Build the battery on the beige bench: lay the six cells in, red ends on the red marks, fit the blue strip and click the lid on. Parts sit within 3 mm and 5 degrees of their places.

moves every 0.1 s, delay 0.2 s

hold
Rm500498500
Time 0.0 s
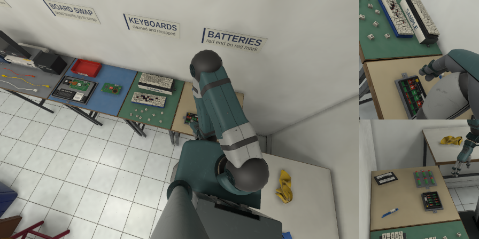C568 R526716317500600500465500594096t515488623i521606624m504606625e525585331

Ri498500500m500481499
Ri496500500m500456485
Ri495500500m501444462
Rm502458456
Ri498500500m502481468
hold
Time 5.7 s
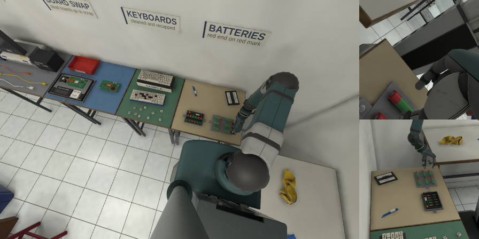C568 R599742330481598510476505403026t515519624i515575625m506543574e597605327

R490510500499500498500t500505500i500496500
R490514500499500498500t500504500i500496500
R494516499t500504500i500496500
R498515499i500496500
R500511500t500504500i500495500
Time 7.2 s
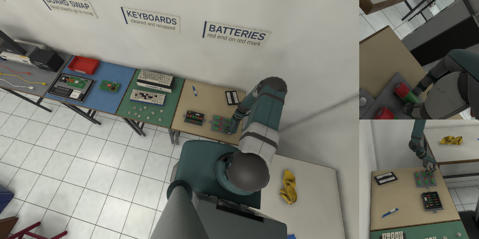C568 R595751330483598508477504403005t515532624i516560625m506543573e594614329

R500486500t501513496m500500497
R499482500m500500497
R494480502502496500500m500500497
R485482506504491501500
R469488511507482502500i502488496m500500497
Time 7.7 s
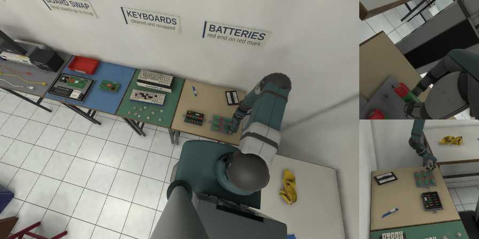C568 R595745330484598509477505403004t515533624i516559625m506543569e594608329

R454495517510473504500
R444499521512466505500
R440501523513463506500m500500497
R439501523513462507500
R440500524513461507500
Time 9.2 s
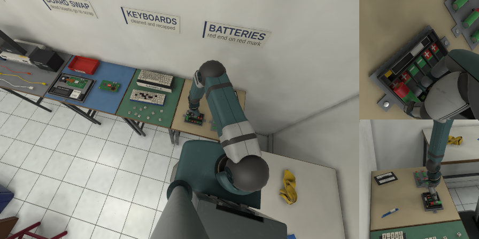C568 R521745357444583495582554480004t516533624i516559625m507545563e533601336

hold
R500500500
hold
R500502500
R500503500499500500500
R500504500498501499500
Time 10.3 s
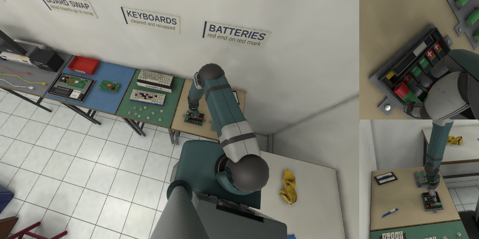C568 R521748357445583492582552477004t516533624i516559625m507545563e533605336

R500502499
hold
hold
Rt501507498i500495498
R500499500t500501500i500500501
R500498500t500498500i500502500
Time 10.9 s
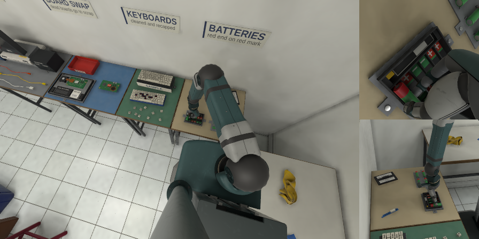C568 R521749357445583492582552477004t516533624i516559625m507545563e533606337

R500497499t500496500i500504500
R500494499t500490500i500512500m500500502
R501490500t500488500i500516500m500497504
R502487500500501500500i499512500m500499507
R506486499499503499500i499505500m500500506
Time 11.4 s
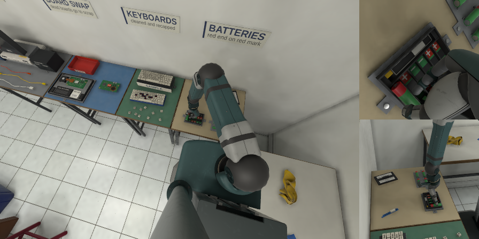C568 R521747357445583492582552477015t516526624i516567626m507544564e533604336

R517489495497510498500m500500506
R532493491496518496500m500500505
R548498487494528495500
R559501484492535493500
R564502483490538492500
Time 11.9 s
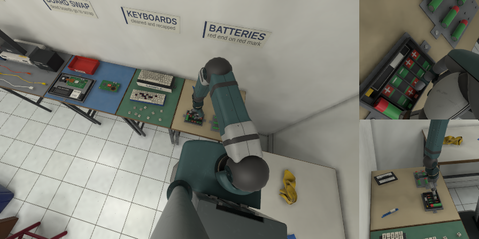C568 R531742355447585499578548459025t516518624i515575626m507543573e538598337

R564502482489539492500
R563501483489539492500
R562502484488538492500
R562502485488538492500
R561502486487537492500
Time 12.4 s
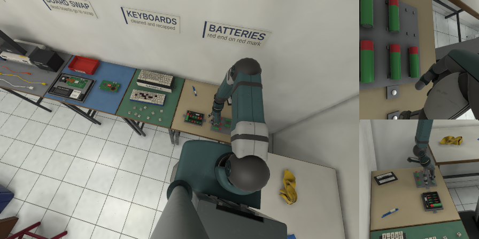C568 R566743347465593514536527411026t516518624i515575626m507543574e564600338

R554502488488533493500
R545502491490527494500
R529501495493517496500
R514500498496509498500
R503500500
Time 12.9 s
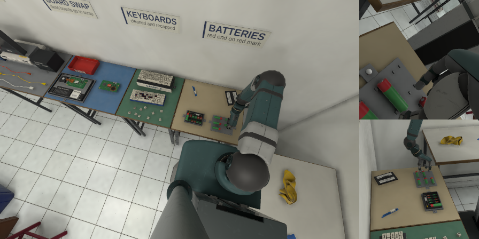C568 R595744340484598510481507402026t516518624i515575626m507543574e589608332

hold
R499500500500500500500
hold
Rt500505500i500494500
R499502501
R499505501i500494500
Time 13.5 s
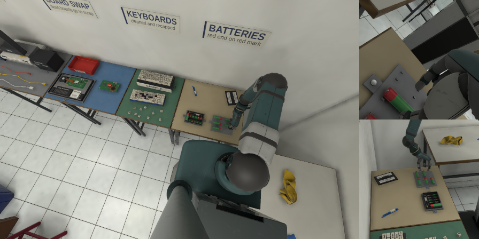C568 R598744340486599508476505403026t516518624i515575626m507543574e592610330

R500509500t499504500i500494500
R501511500t499504500i500494500
R500512500i500494500
R500512500t500504500i500494500
R500509501t500504500i500494500
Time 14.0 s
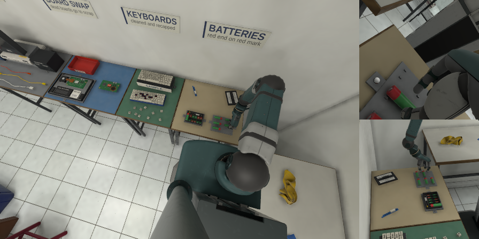C568 R598747340486599508477504403015t515525624i515566626m507543574e592613330

R500507500t500504500i501493500
Rt500505500i501493500
Rt500499500
Rt501505499i501494498
Rt501510497i502490496m500500497
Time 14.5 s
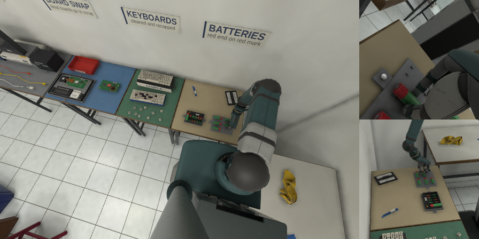C568 R598751340486599508477504403007t515529624i516558626m507543574e591618330

Rt501515496i502487495
R500497500i502488495m500500497
R500492500t501515496i502486495m500500497
R500486500m500500497
R499483501500499500500m500500497
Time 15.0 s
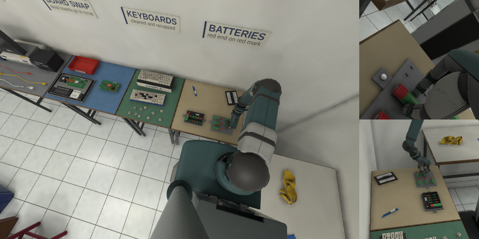C568 R598751340486599508477505403005t515530624i516556626m507543571e591617330

R494481501501497501500
R487482502503492502500t502514496m500500497
R472487505507483503500
R457494509511475505500
R446498511513468506500m500500497
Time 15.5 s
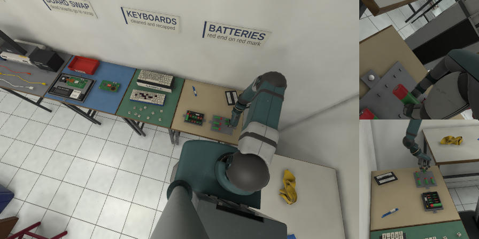C568 R595742341484598510482507402005t515530624i516556626m507543567e590607331

R441500513514463507500
R440500514514461508500
R441501514514461508500m500501499
R441501515513461508500
R441501515512461507500
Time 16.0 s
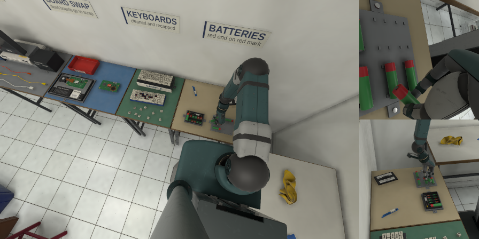C568 R566741347465592517536530412005t515530624i516556626m507543564e567598338

R443503516512461507500
R447506515511463507500
R458508513509471505500
R472509509506481503500
R487508506503490502500
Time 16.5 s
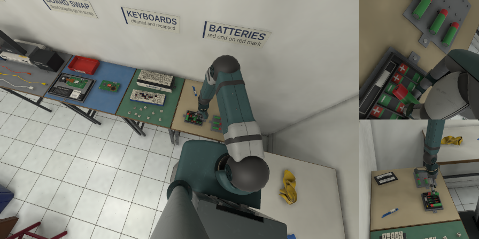C568 R534742354446584503577552463005t515530624i516556626m507544563e542597338

R497506502
R501503501
hold
R501500500501500500500
hold
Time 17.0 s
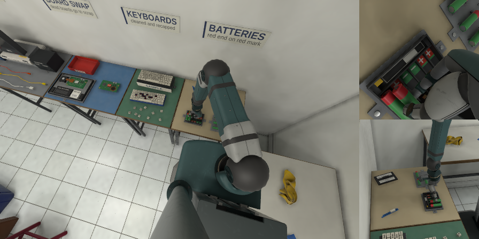C568 R525746356443582497581556480005t515530624i516556626m507544563e536601337

hold
R501501501499500500500
R501503501
R502505500498501500500
R503506500498501499500
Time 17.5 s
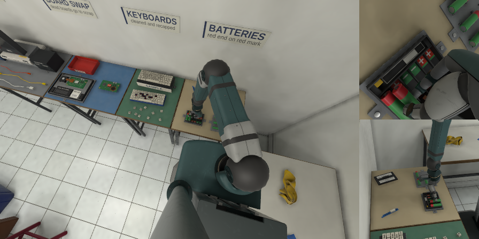C568 R526746356443582498581556481005t515530624i516556626m507544563e537601337

R502505499498501500500
R501503499
R500503499
R500503499500500500500
hold
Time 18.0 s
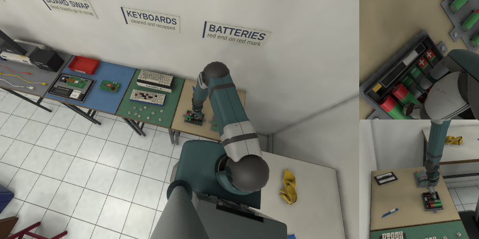C568 R527748356443582496581555478005t515530624i516556626m507544563e537604337

hold
Rt501507498i501494498
R500500500t500501500i500501500
R500498500t500498500i500502500
R500497500t500496500i499504500
R500494500t500490499i499514499m500500502
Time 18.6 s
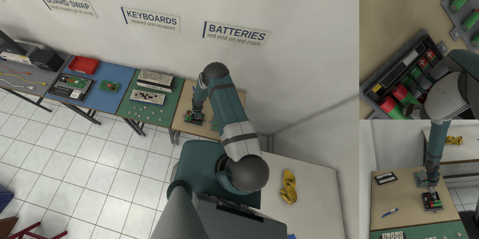C568 R527749356443582496581555478007t515529625i516556626m507544563e537604338

R500490500t500488500i499518500m500497504
R501487500t500493500m500499507
R504487499501498501500i500507500
R516489500505491503500m499501506
R530494499509483505500m499501505
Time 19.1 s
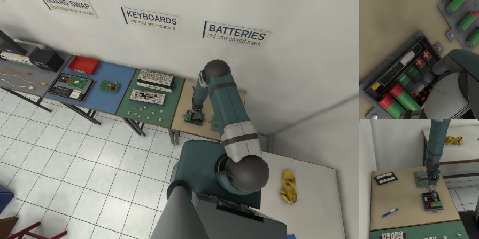C568 R527746356443582496581555478023t515519624i515571626m507543566e537600337

R547498499515473504500
R558501498520466501500
R563501498522462496500
R564501497522461490500
R564501497521462483500
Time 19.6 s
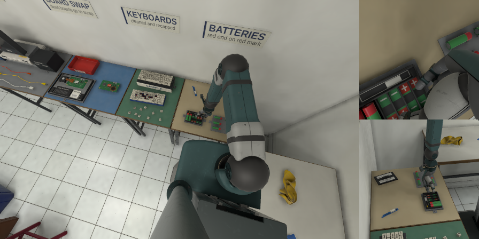C568 R545742355441580491578559520027t515518624i515576625m506544574e554596338

R564500496520463478500
R564500495517465473500
R561501494514467469500
R554502494511472469500
R545503495507478472500t500501500
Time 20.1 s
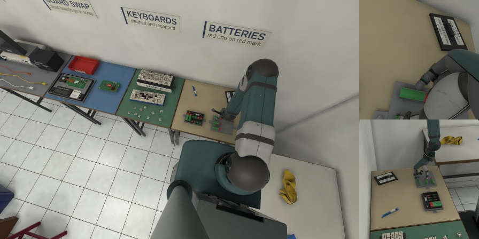C568 R579743354476597492554520582027t515518624i515576625m506544574e579599335

R530502497504486480500
R517501498502493489500
R507501498501497495500
R502500499
hold
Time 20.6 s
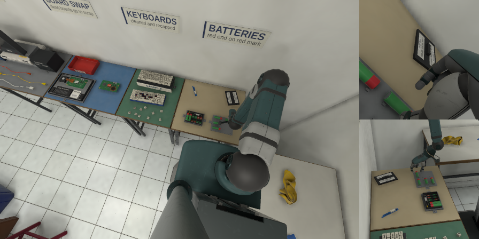C568 R599744353518598503524492597026t515519624i515576625m506544574e591606331

hold
R500502500t500505500i500495500
R500505500
R500508499t500505500i500495500
R500511498t500504500i500495500
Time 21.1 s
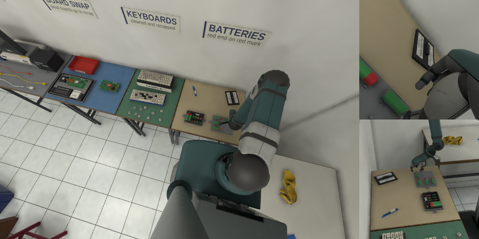C568 R600744353520598504523491597025t515519624i515575625m506544574e591606331

R500512498t500504500i500495500
R500512500t500504500i500494500
R500510500t500504500i500494500
R500506500t500505500i500494500
Rt500505500i500494500
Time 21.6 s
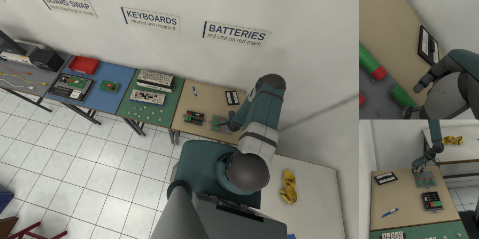C568 R600750352520598504523492597014t515526624i515567626m506544574e591612331

R500501500t500505500i500494500
Rt500505500i500494500
Rt500503499i500497499
R500500500t501508497i502492497m500500498
R500497500t501513496i502488495m500500497
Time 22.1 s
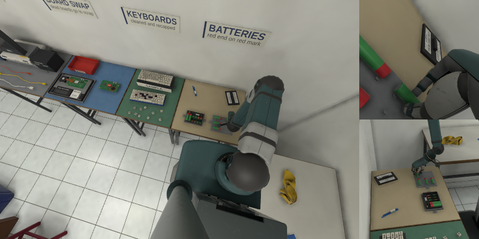C568 R600751352520598504523491597006t515531625i515560626m506544574e591614331

R500493500t501514496i502487495
R500487500t501514496m500500497
R499483500m500500497
R496480500498497499500m500500497
R490482501496493498500m500500497
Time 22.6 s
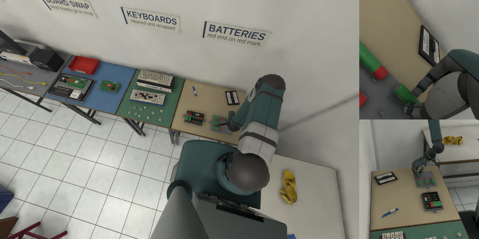C568 R600748352520598504523492597004t515532624i516558625m506544571e591611331

R477488502491485496500
R464494502486476494500m500500497
R454498503483469492500
R448500502482464491500t502514496m500500497
R446501501482462491500
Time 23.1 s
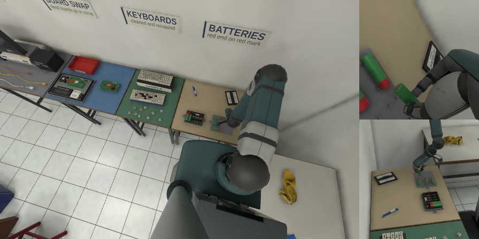C568 R591741353525597497502503600004t515532624i516558625m506544567e584601333

R445501501482461492500m500500497
R444501500483461492500
R444501500484461492500
R446504499485461493500
R450507498486463493500
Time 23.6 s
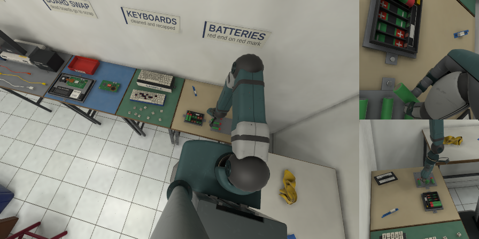C568 R568741352544589491448534579004t515532624i516558625m506545564e561595338

R460509497489471495500
R472509498493480497500
R485507499496490499500
R494506500
R499503500500499500500
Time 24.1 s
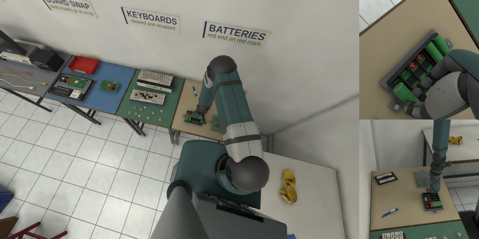C568 R545744352557582504420555523004t515532624i516558625m506545563e541597337

hold
hold
R500501500499501500500
R500503500
R501505500499501500500
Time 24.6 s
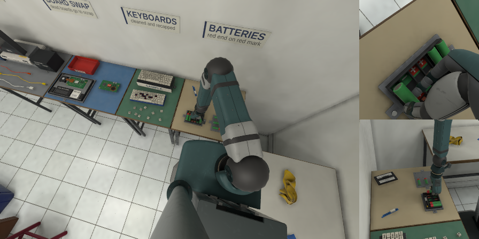C568 R543746352557582505419556519004t515532624i516558625m506545563e539599337

R501505500
R501504499499500500500
R500503499499500500500
R500503499499500500500
R500502499
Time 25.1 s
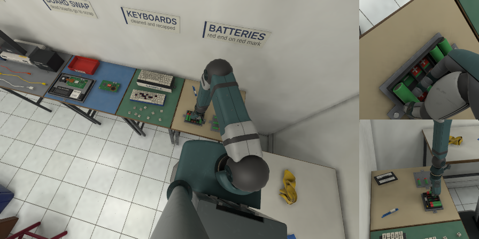C568 R543748352558582503419556519004t515532624i516558625m506545563e539601338

R500501499
hold
hold
Rt501507498i501494498
R500499500t500501500i500500501
R500498500t500498500i500502500
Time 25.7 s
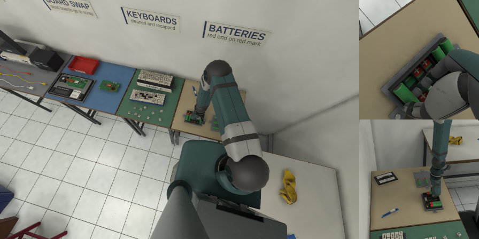C568 R543749351558582502420556519004t515532624i516558625m506545563e539602338

R500497500t500496500i499504500
R500494500t500490499i499512499m500500502
R500491500t500488500i499518499m500497504
R501488500500501500500i500513500m500499507
R502487500501503500500i500506500m500500506
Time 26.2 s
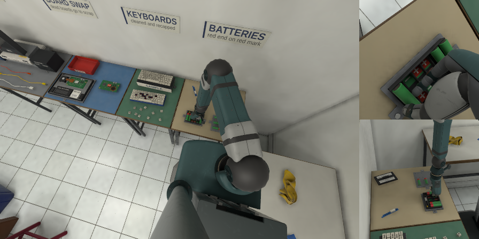C568 R543747351558582502420556519011t515528624i515563625m506544563e539600337

R508489502504509502500m500500506
R514493504507518503500i500499500m500500505
R523497506510528506500
R529499507513535508500m500501502
R533501506515539509500
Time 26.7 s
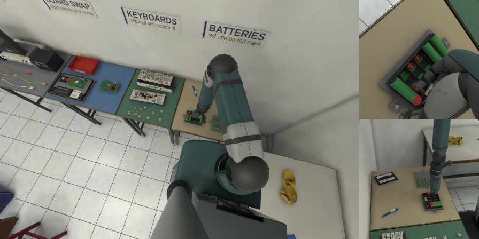C568 R546742352556583499422553532026t515518625i515576625m506543572e542595337

R535501505517540511500
R536501505518540512500
R537501505518539513500
R537502503518538513500
R536501503519536514500
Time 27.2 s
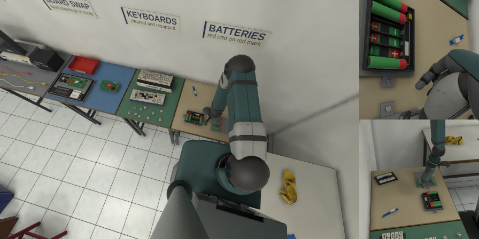C568 R561742355535593491458524587026t515518625i515575625m506543574e559597338

R532502502518531513500
R527502501516526511500
R518501500511517508500
R510501499506509504500
R505501500
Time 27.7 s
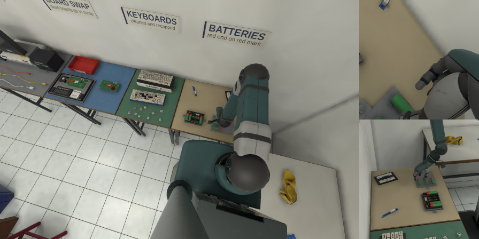C568 R577744358509599508515491598026t515518625i515575625m506543574e575606337

R502500500
hold
hold
R500502499t500505500i500496500
R501505499
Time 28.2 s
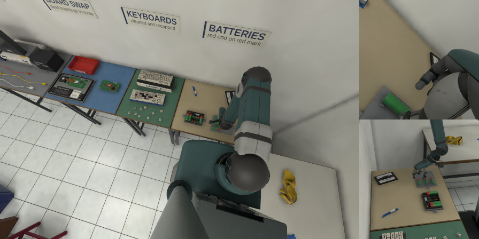C568 R579744358506599512523487596026t515518625i515575625m506543574e577608336

R501509500t500505500i500496500
R501511500t500505500i500496500
R500512499t500505500i500496500
R500512499t500505500i500496500
R500509500t500505500i500496500
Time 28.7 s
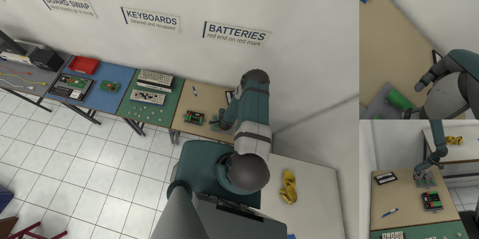C568 R580748357506599512523487596018t515524625i515570625m506543574e577611336

R500506500t500505500i500496500
R500503500t500505500i500496500
Rt500505500i500495500
Rt500500499i500495500
Rt500499499i500495500
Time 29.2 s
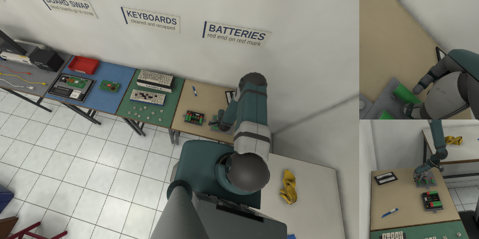C568 R580751357506599512523487596009t515530625i515565625m506543574e577615336

Ri501495500
Ri501495500
Rt500502500i500498499
R500499500t501508499i501495498m500500498
R500496500t501513497i501491496m500500497
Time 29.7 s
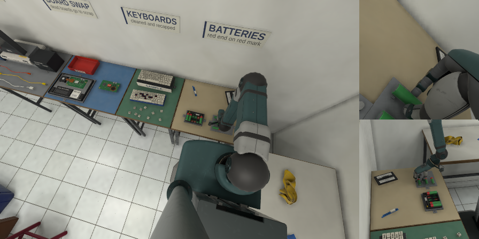C568 R580751357506599512523487596007t515529624i516559626m506544574e577615336

R500491500t501514496i501489496m500500497
R500486500t501513496i502488496m500500497
R499482500m500500497
R496481500498497499500m500500497
R491483501494492497500m500500497
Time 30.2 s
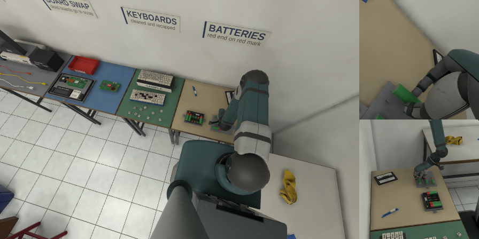C568 R580747357506599512523487596004t515532624i516558625m506544571e577612336

R481489501488483493500
R471495501483475490500m500500497
R464499501480469489500
R461500500479466489500
R459501499479463489500m500500497
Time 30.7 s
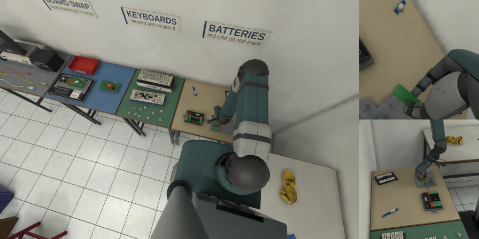C568 R571741357517599497495504600004t515532624i516558625m506544566e571600337

R458501498480462490500
R457502497481461491500
R458503496481461492500
R460505495481462493500
R464507495483466494500
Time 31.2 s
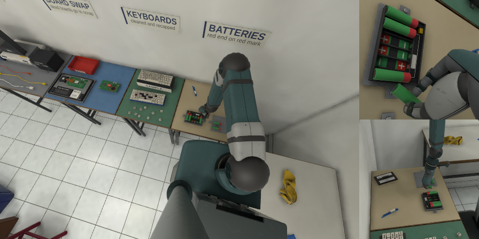C568 R551741355544588483439543567004t515532624i516558625m506544563e551594338

R472509496487473496500
R482509497492482498500
R492508498496492499500
R498505499499498500500
R500503500
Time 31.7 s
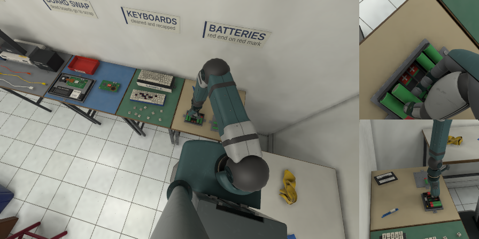C568 R538745353558581489422559520004t515532624i516558625m506544563e536599337

hold
Rt502512496m500501499
hold
hold
R500501500
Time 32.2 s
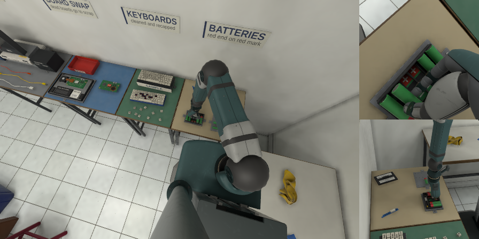C568 R538746353558581489422559519004t515532624i516558625m506544563e535601337

R500502500500501500500
R501504501500502500500
R501504501500502500500
R501504499
R500503498500501500500
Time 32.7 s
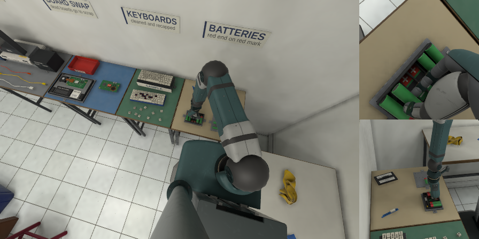C568 R538747353558581488422559521005t516532624i516558625m506545562e536602337

R500502499
R500502499
hold
hold
Rt502512497i501490497
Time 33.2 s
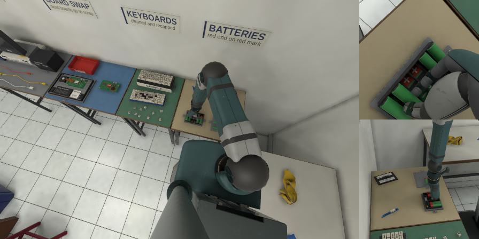C568 R538749353558581487422559522005t515532624i516558625m506545562e536604337

R500499499t501505499i500495499
R500498500t500499500i500501500
R500497500t500497500i500502500
R500495500t500496500i500504500
R500492500t500494500i500509500m500500502
R500490500t500496500i499508500m500499507
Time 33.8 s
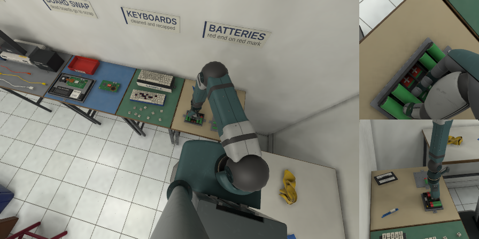C568 R538748353558581487422559522007t515531624i516559625m506545562e536603337

R500489500500502500500m500499505
R502490500502508501500m500498508
R504492500506516502500m500498504
R506495500510526504500m500499504
R507497500512535506500m500500502
